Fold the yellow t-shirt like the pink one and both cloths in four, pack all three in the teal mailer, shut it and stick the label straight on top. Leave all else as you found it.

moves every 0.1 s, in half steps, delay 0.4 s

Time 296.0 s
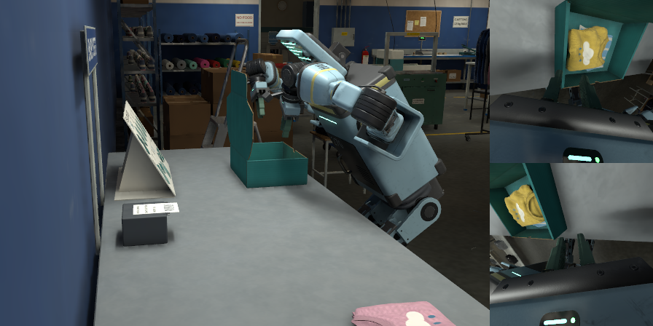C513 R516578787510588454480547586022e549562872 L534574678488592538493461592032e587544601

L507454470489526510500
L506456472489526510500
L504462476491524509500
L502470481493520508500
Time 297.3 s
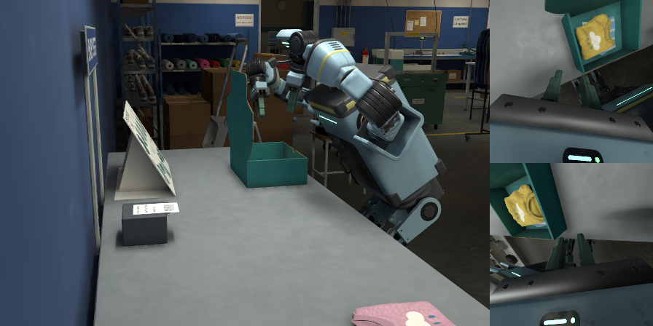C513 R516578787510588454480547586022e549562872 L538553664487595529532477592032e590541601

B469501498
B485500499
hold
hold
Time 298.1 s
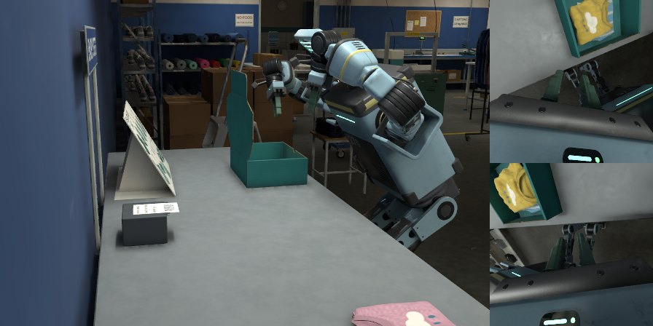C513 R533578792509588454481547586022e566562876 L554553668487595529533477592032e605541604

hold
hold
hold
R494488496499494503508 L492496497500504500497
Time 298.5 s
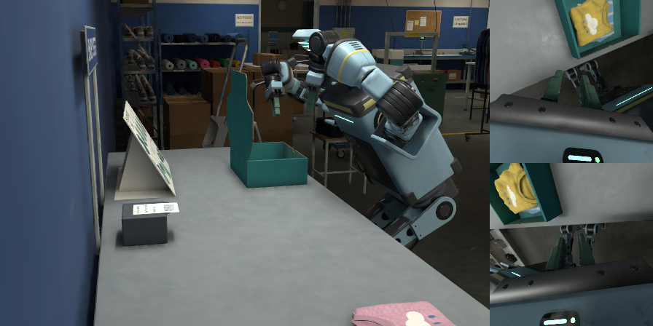C513 R532578791510588454481547586022e565562876 L553553668487595529533477592032e605541604

R486472494499486507500 L480492496501508502497
R479460488500480509500 L471488494499512503500
R475452485499476512500 L465484493500516504500
R470446484498472514500 L461482493500520504500
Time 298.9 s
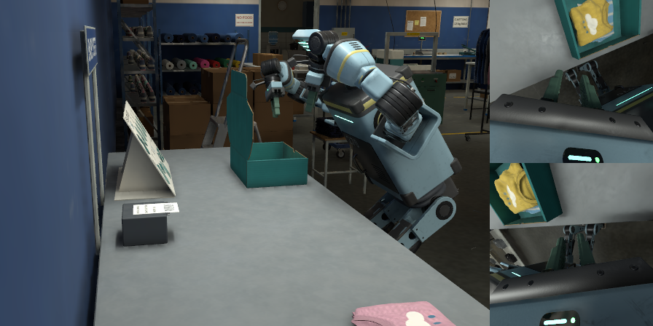C513 R532578791510588454481547586022e565562876 L553553668487595529533477592032e605541604

R467444483499470516500 L458482492500522504500
R463446480499468516500 L455484491501524506500
R463452478499468516500 L455486491501522506500
R464458477499468516500 L455488491500522504500
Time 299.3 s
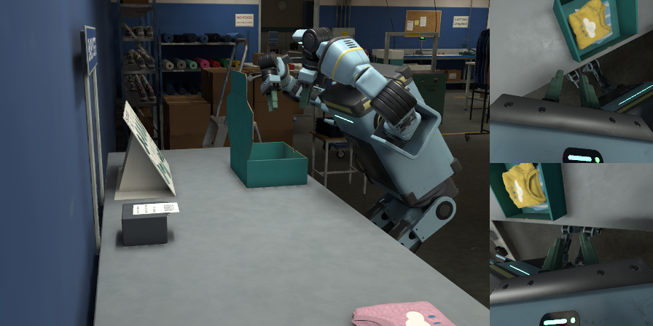C513 R528570789510588454466546582030e558560872 L547550667488595530541477588029e601540606

R463462478499468516500e465478459 L458488492500524504500
R461470479499468516500e470476461 L461492493501522506500
R463476478499468516500 L461494493501522506500
R462478476499468516500 L463498492499522507500
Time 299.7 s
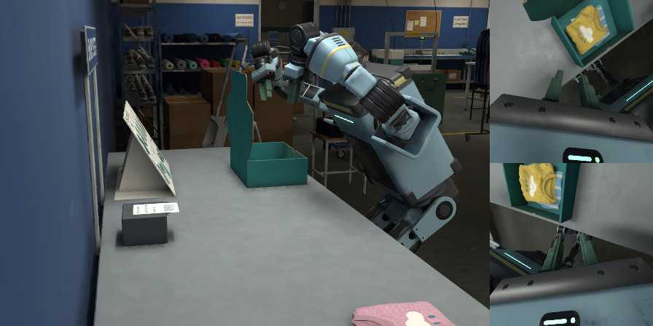C513 R521559785510589456443541571030e548555863 L538547665489594533556479580029e594540610

R459480476499468516500 L463500493499522507500
R458482474501468515500e477478458 L464502495499522507500e481496516
R458482474501468515500e482470460 L462502496498522510500
R458486474499468516500e486470462 L465504497498522510500
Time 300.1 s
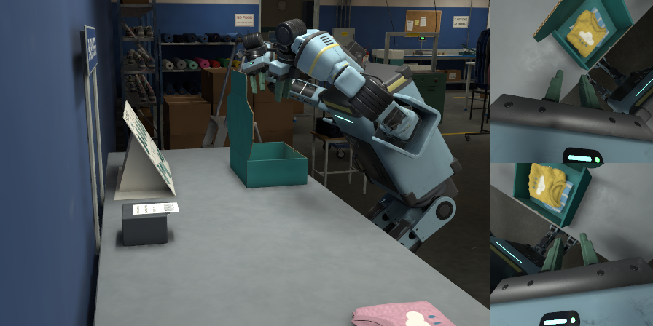C513 R513551780510590458422534554030e540550854 L529544663492593535570481568029e587539614

R458490474499466516500e489472463 L466506499498522510500
R456494473499466516500e488478461 L464508500498522510500
R457498472499468516500 L467508501500522509500
R458504474498468514500 L468512502499522507500
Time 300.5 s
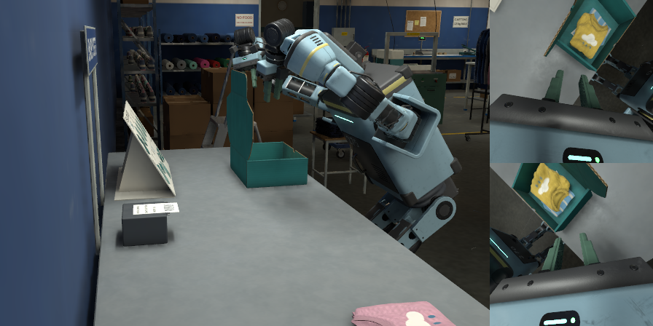C513 R503547775510591460409524533030e535546844 L521545662492593535582486556029e582538618

R458510474498468514500 L468514502497520508500
R461516475500470513500 L470514503497520508500
R464516477499474512500 L477512502499518507500
R472514483498478510500 L483512502501514506500
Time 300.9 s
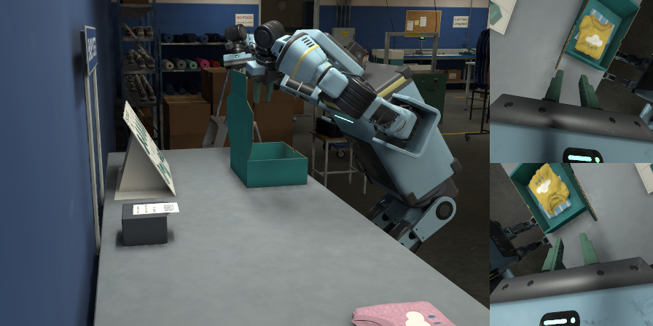C513 R494546769509592462401513508030e532541835 L514546662492593536591492541029e577539622

R480512487499484507500 L487510502500510504500
R490508494500492504500 L492504502499506503500
R496502497
hold
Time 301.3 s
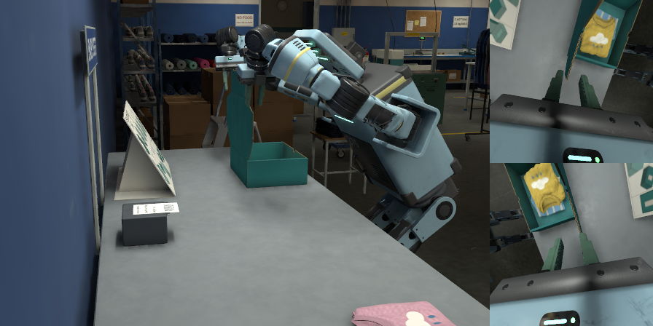C513 R486548764509593464401504486030e528542827 L507549662492593536596497527029e573540625

hold
R501518493 L501518506
R502536486 L502536513
R502544481 L501544515
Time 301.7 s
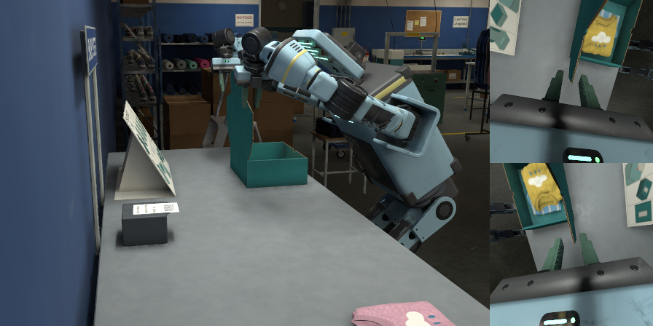C513 R483550762508593464402500478030e527542824 L505550663492593536598500522029e572541626

R504542480 L501542515
R504540480e500518509 L501542515
R503538483497500499500 L501540515
R502524490 L502526508
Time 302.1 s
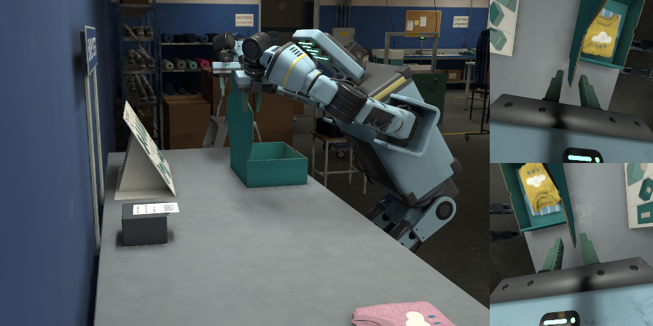C513 R483555760508593464402500478030e526544825 L506555664492593536598500522029e573543625

hold
L500498500501500502500
hold
hold
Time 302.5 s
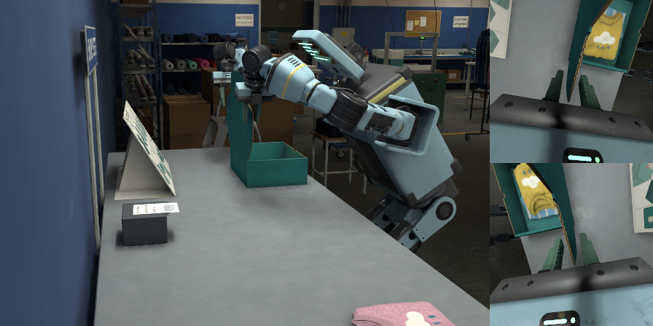C513 R484564756508593463402500478030e526549826 L506564668492593536598500522029e573548622

hold
hold
R500500500500500500478 L500500500500500500479
hold
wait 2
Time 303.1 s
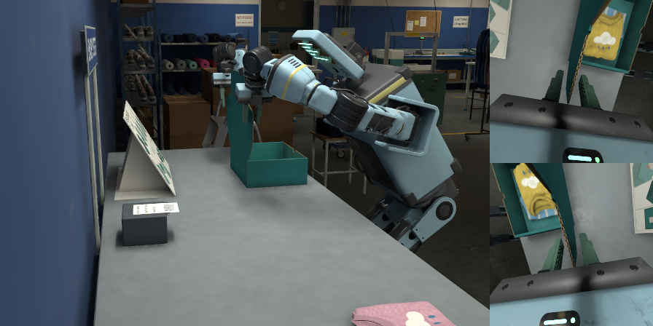C513 R484564756508592463402500478030e526550826 L506564668491593537598500522029e573549622

hold
hold
hold
hold
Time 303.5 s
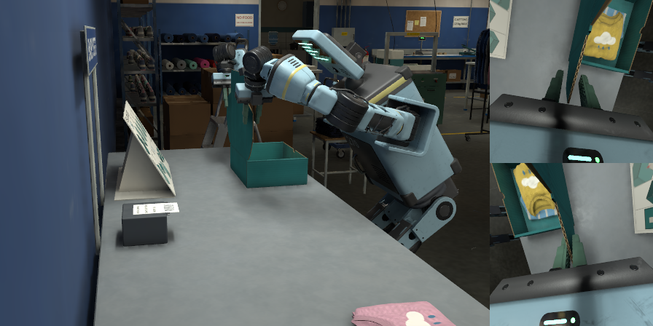C513 R484564756508592463402500478006e526550826 L506564668491593537598500522028e573549622

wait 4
R502500499500504500500 L503500501500494500500
R504500500500510500500 L505500502500490500500
R507500501500516500500 L507500501500484500500e513492489
R508500503500520500500 L508500503500480500500
R510500502502522499500 L510500502500476500500
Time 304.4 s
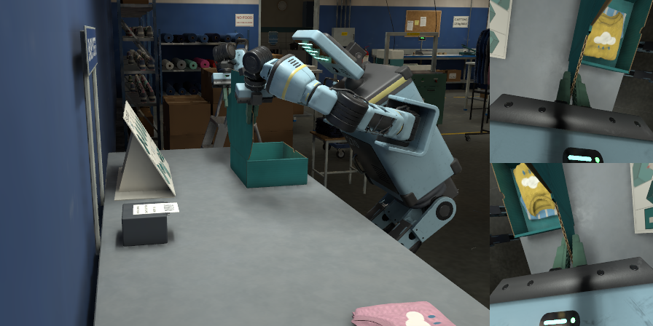C513 R484564756508592463402500478006e526550826 L506564668491593537598500522006e573549622

R512500501502524499500 L511502504500476500500
R511500499500526500500 L511500504500474500500
R511500499500528500497 L510500506500474500500
R513500498500526500500 L510500506500474500500
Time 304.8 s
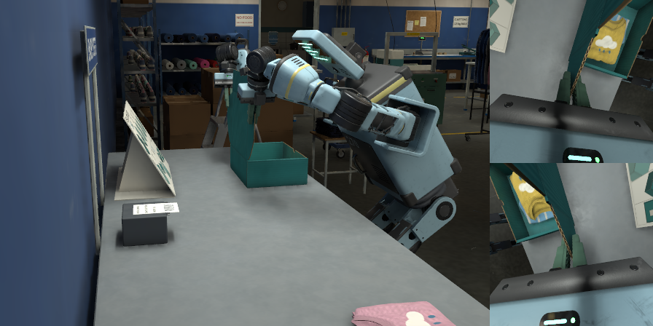C513 R485564756504593462401500489006e526550829 L507564668487593535594500533006e576548620

R513500498500526500500 L510500506500474500500
R511500499500526500505e510488515 L508500507500474500500
R510500497500528500500e508488512 L508500507500474500500
R512500497499528498500 L508500507500472500500
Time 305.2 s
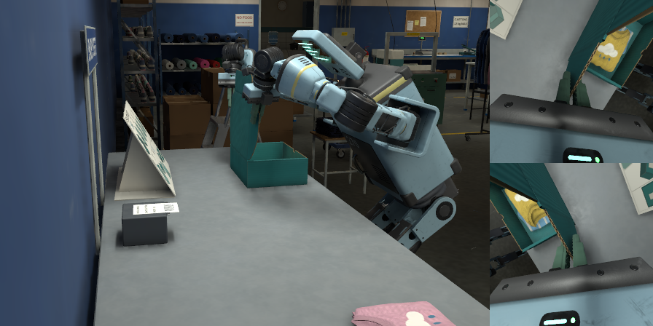C513 R487564756497593463400500508007e528550833 L509564669481593532586500551007e579548617

R513500494499526498497 L507500510500472500500
R513500494500526500500 L507498510500474500500
R512500492500526500500 L508498512498474501500
R511500495500526500503 L507498510498472501500
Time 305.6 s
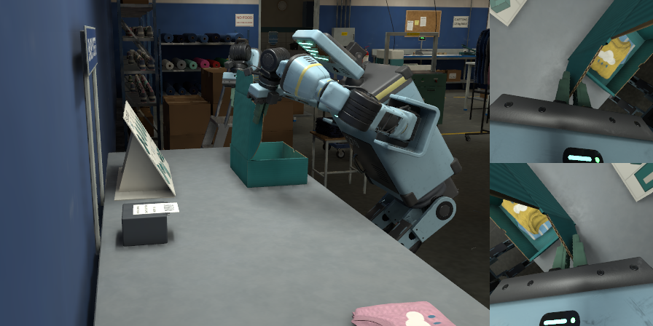C513 R490564756489593464404499528007e530548836 L511564670476593528575500566008e581547615

R510500493499526498500 L505500511500472500500
R508500494499526498500 L504500509501474502500
R509500491499526498500 L504500509499474503500
R509500491500524500500 L504498509498476501500
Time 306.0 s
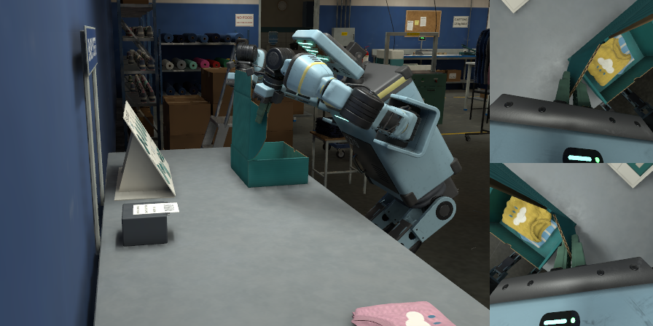C513 R492564755482593467411499546004e530547836 L513564672471593523560500580008e582545615

R509500491500522500500e502486495 L503498510500478500500
R506500495500518500500e503486496 L503500510500482500500
R505500496500512500500 L502500508500488500500
R503500496500506500500 L502500504500494500500
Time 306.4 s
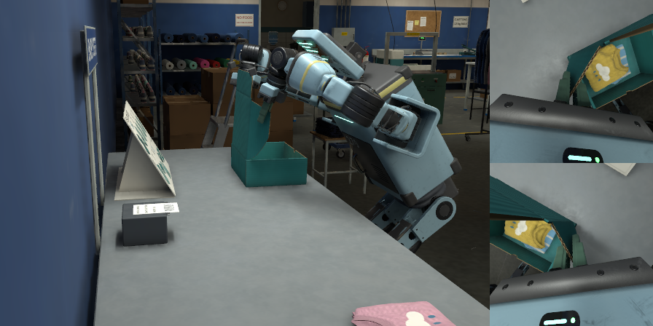C513 R494564754476593471422500563007e530545836 L514564674466593517543500590007e583544615

hold
hold
hold
hold
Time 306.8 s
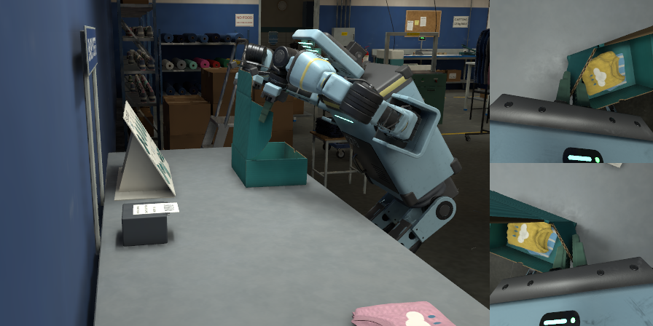C513 R495564752473593475431500573007e531543835 L515564676464593512531499595006e582542616

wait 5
R503498496500506500500 L500500504498494501500
R505498496500510500500 L501498506498488501500
R505500493500516500500 L502498508500484500500
R506500490500520500500 L503500510500480500500
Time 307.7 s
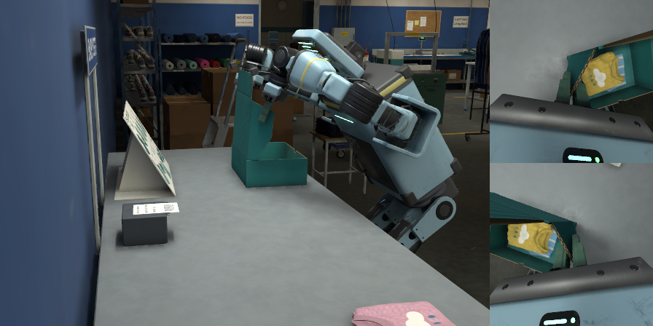C513 R495564752473593475432500573006e531543835 L515564676464593512530500595006e582542616

R506500490501524502500 L501500511499476498500
R506498490501526502500 L501500511497474499500e493478517
R506498490500526500500 L500500513498474501500
R507500488500526500500 L500500513500474500500
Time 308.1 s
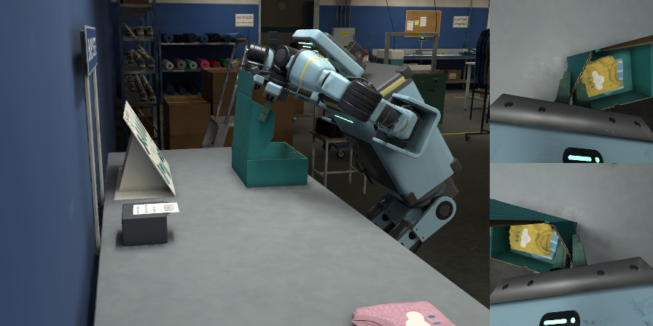C513 R496564751471593477439500579006e531542834 L515564677463593508521500598006e581541617

R505500487500528500500 L499500512500472500500
R505500487500528500500 L499500512500472500500
R505500488500526500500 L499500512500472500500
R504500489500526500500e500482478 L497500512500474500500
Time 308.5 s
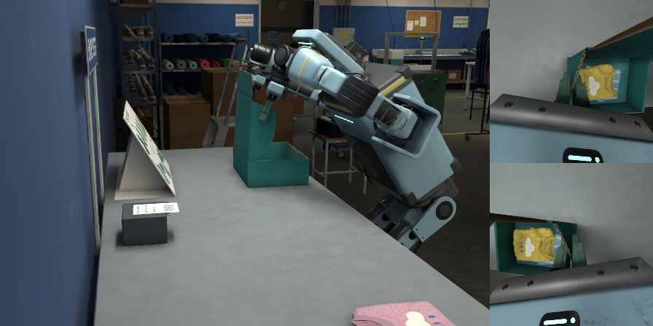C513 R497564749466593483455500589006e530540831 L515564680463593500502501600006e580537621

R503500488500526500500e501480475 L497500512498474501500
R503500488500526500500 L497500512498474501500
R503500488500528500500 L497500512500472500500
R502500486500528500500 L495500513501472502500
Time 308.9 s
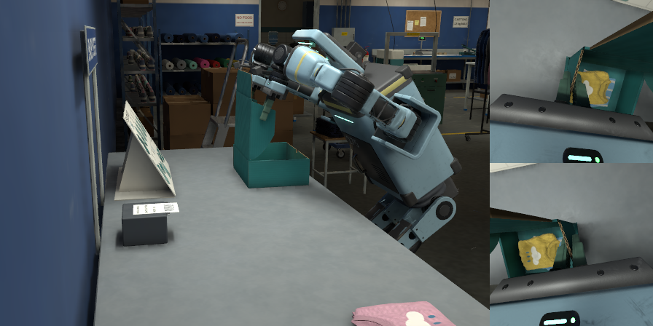C513 R498564747464593490473500596006e529537826 L515564682464593493482500598006e577534625

R502500486500526500500 L495500513501474502500
R502500486500526500500 L495500512500474500500
R500500487500526500500 L495500512500474500500
R499500485500524500500 L495500512500474500500
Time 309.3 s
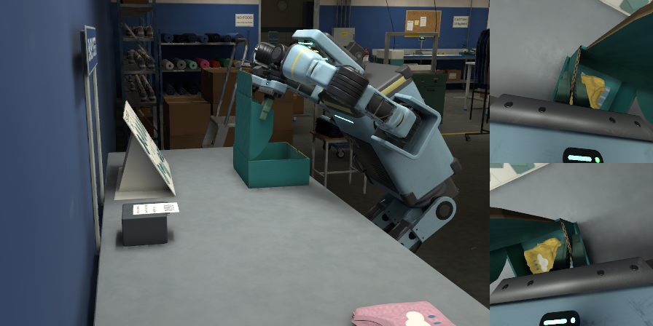C513 R499564745462593498494500600006e529534821 L514564684466593485462501593007e574532629

R500500487500522500500 L495500512501476502500
R498500487500520500500 L495500512501480502500
R499500489500518500500 L494500510502484499500
R499500489497512499500 L495500509502488499500
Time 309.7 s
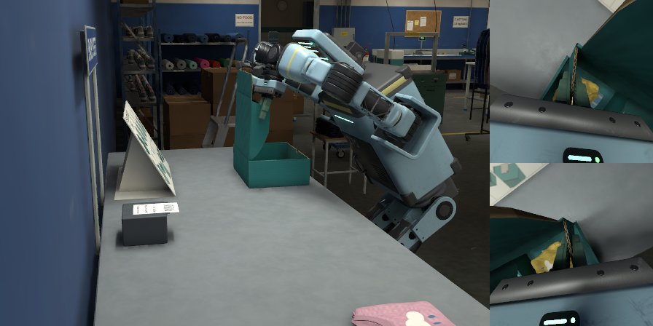C513 R499564742463593505514500599007e529532814 L513564686469593478445501583007e571530635

R501500493497506499500 L496500506501494502500
L499500503501498502500
hold
R499500498
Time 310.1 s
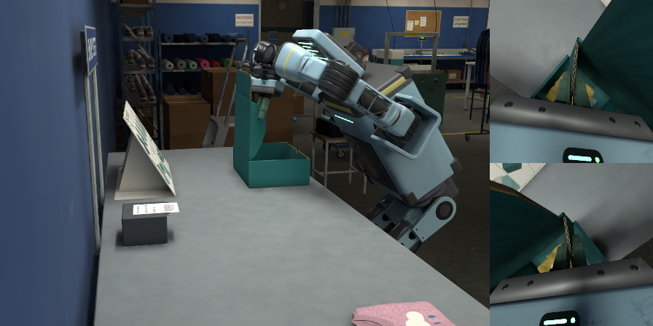C513 R498564740464593511528499596006e529531809 L512564688473593474433501574007e569529639

L499500503
hold
hold
hold
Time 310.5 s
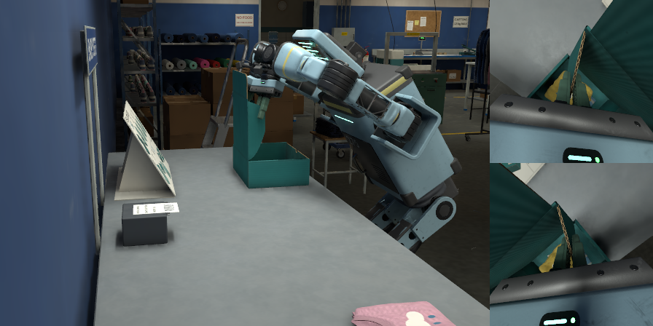C513 R498564740464593511530500595006e529531808 L512564688473593474432501573006e569528640

R501500502500494500528 L502500499500506500528
R502500504500488500500 L503500496500512500500e510496488
R502500508500482500500 L504500494502518499500
R503500510500478500500e503500525 L505500493502522499500
R501500511500476500500 L506502490500526500500
R501500511498474501500 L505502488500528500500
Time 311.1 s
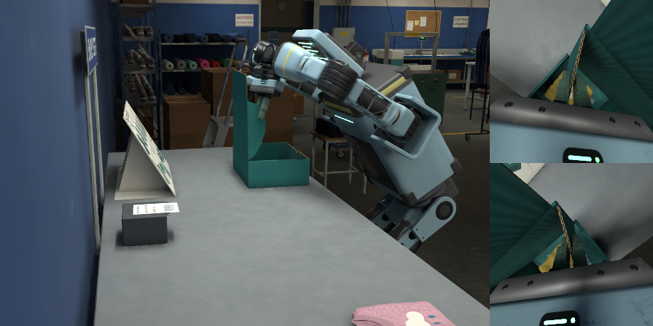C513 R498564740464593511528500596014e529531809 L512564688472593474433501574016e569528640

R500500513500472500500 L505500488500528500500
R500500513500472500500 L505500491500528500500
R499500512500474500500 L505500491500526500500
R498502510500476500500 L505500491502522499500
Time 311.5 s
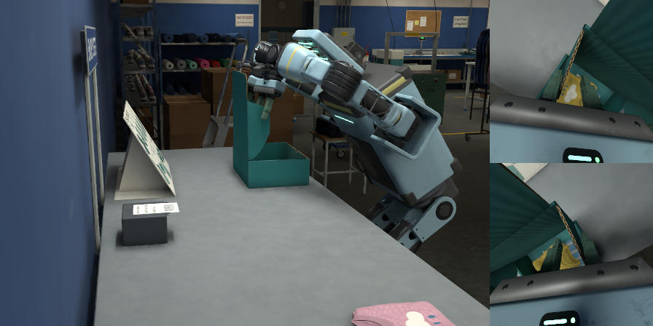C513 R499564742463593505513500599034e529531814 L513564687469593479446500584034e571529635

R499500507500482500500 L503500492502518499500
R501500506500486500500 L501500493499514498500
L500500496499508498500
L500500500500502500500
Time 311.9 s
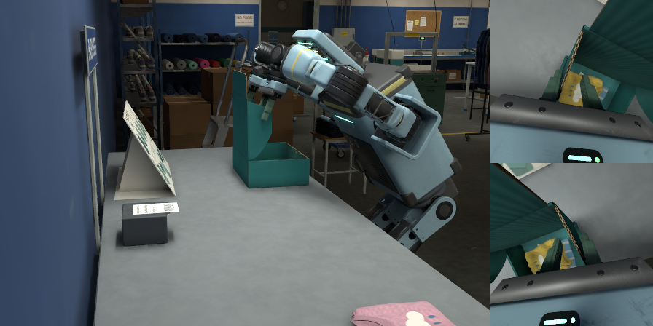C513 R499564745462593497492500600034e529534820 L514564684465593486464500593034e574532629

R498500501
hold
hold
hold
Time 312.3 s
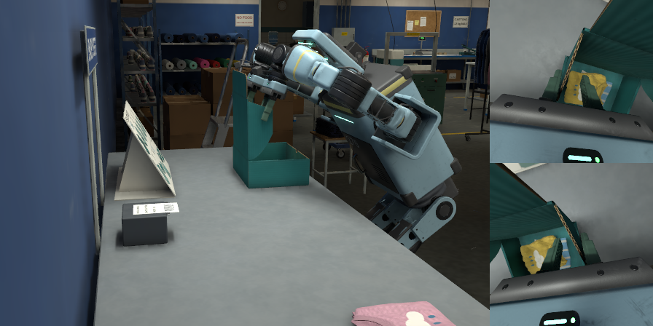C513 R499564746463593493481500598034e529536823 L515564683464593491475500597034e576533627

R504488503500496500500 L502496499500502500500
R509474505500494500500 L504492500
R515462508500492500500e511480508 L506486499500504500500
R519454511500488500500e513476509 L509482500500504500500
R520446513500486500500 L509478500500504500500
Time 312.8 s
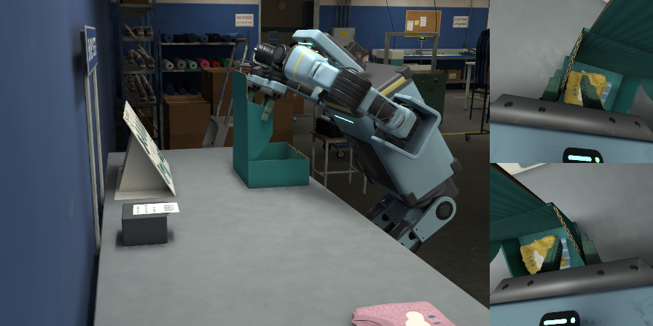C513 R499564746463593493481500598034e529536823 L515564683464593491475500597034e576533627

R519442511500486500500 L511478499500506500500
R512448505500478500500 L510478497500506500500
R505456496497468499500 L510478497500506500500
R502464490497464499500 L509476500
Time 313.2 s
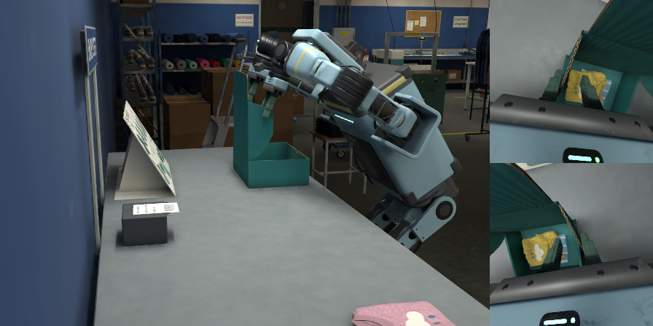C513 R502555748464593490473500596034e531532825 L516561683464593492478500597034e577532626

R502468486497464499500 L507476501500504500500
R503470483497464499500 L509476500500504500500
R504472480496464500500 L509478500500504500500
R503476479496466500500e499496489 L510478497502506499500
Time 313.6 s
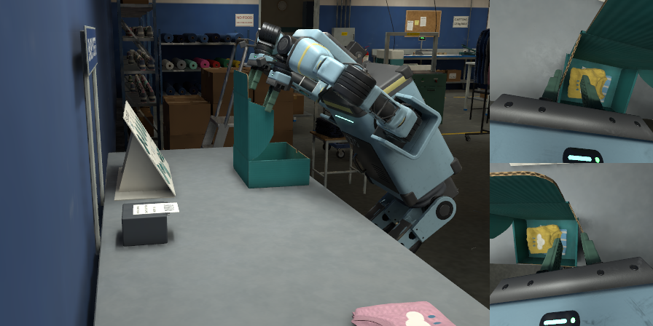C513 R504544748467593482455502589034e533530826 L519556682463593493482500598034e578531626

R503478479497466499500 L510480497502506499500
R505476478497464499500 L511484495505506497500
R502478477496464500500 L511486490509506496500
R500478478496464502500 L511490486510506493500
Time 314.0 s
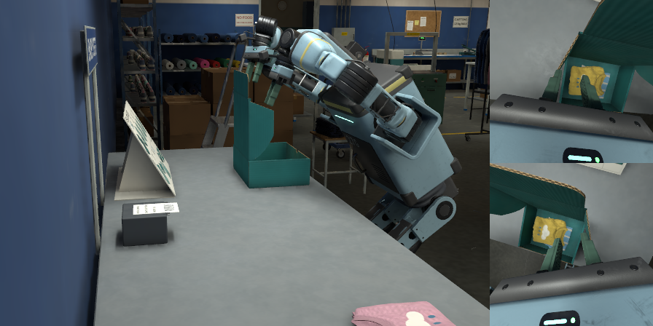C513 R505538744474592471433504574034e532530824 L521551683463593495485500599034e579529626

R500476478498464505500 L510490484508506494500
R497476475499466507500 L512492483509508496500
R493476472500466509500 L511492481509506496500
R490476470499466512500 L510494480507504496500
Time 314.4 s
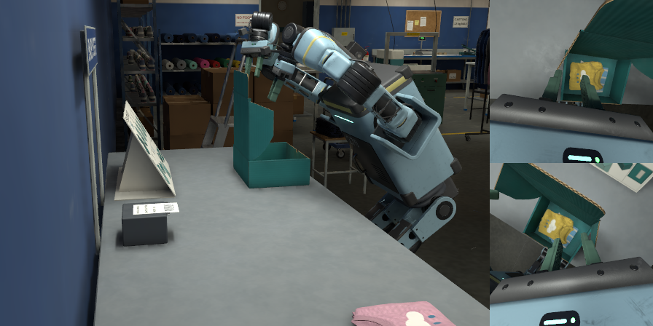C513 R506533740483591463415506553034e531529820 L523547681465594501490495599034e581529624

R484476468499466512500 L510496480507504496500
R481480465499466512500 L510496480506506495500e517504485
R479484461500466513500 L507496479506506495500
R475488459500466513500 L507496479505504497500
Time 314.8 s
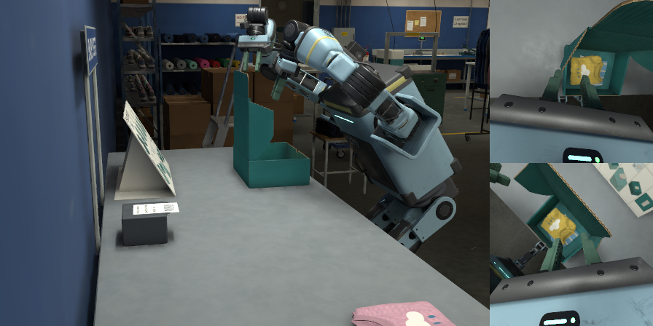C513 R505527734488590459404500529034e530529813 L525545677469595508494489599034e584531621

R473494458501466511500 L507498479505504497500
R469502459502470508500 L507500479505504497500
R467508460502476508500 L506500481505502497500
R471510468501482506500 L505500484503502496500
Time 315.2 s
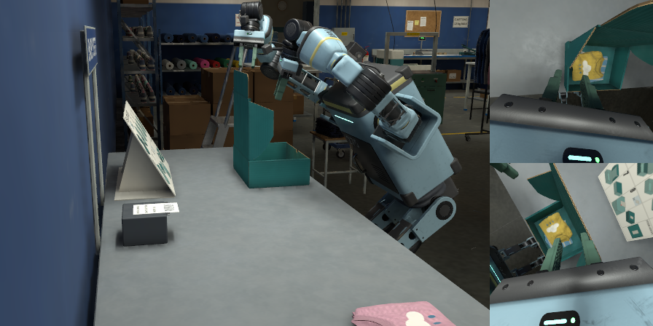C513 R500523726491589456400492503034e531527803 L527545673472595514498485599034e587532617

R478508477500488504500 L504500489501502497500
R488504490
R496500497501498502500
R500500500
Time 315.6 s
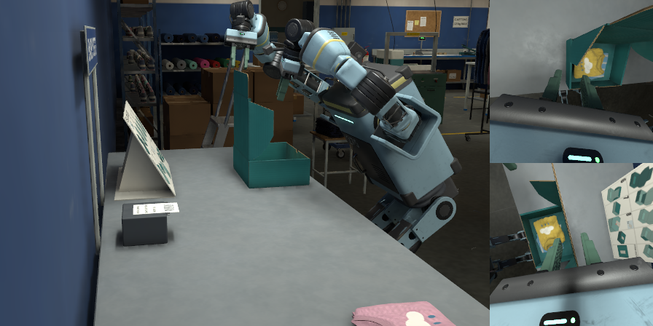C513 R494524717495590456403486482034e533525790 L529544668474595518500481598034e589535615

hold
R500504500
R509514496500502496500 L500500500
R520528490502502490500e489514514
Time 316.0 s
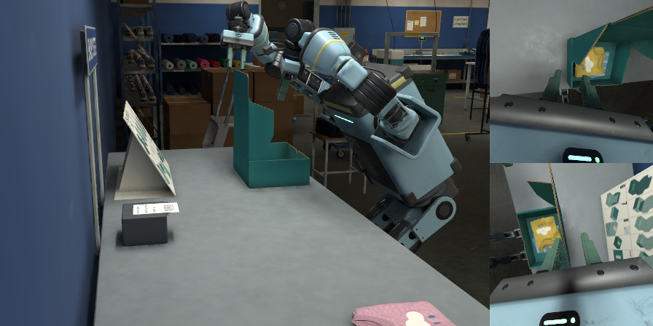C513 R492525715496590456404484478034e534524784 L529544667475595519500481598034e590535614

R518536487501502488500
R510538484501502488500
R507540483502502490500
R506540481502502490500
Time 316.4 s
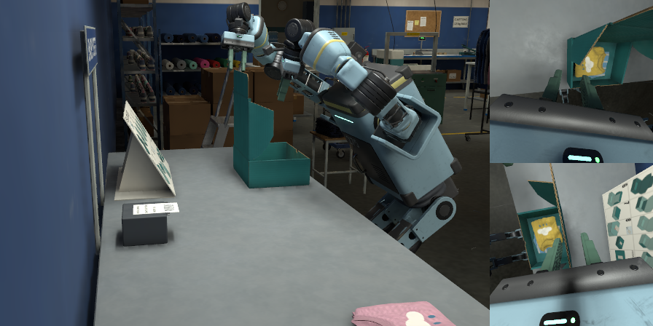C513 R493527715497590456403486478034e533526785 L529544667475595519500481598034e590535614

R505540482502504490500
R505536482502504490500
R502522490
hold
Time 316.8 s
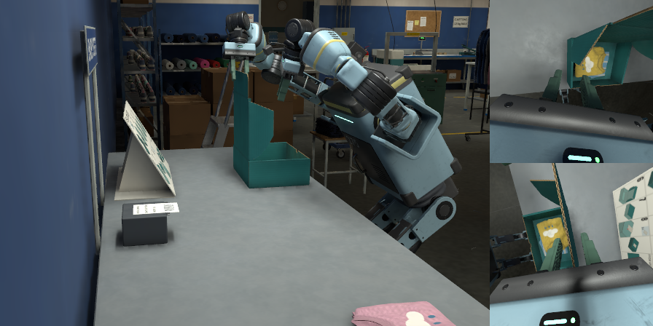C513 R495536711504590457402494480034e531530786 L529544667475595519500481598034e590535614

hold
hold
R500500500
hold
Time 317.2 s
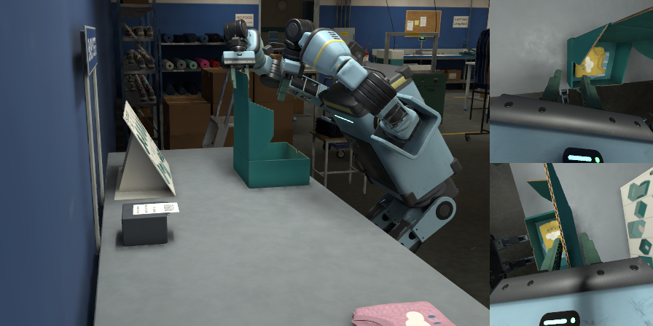C513 R496542708508590458402500482034e529534784 L529544667475595519500481598034e590535614

R500500500500500500474
hold
hold
hold
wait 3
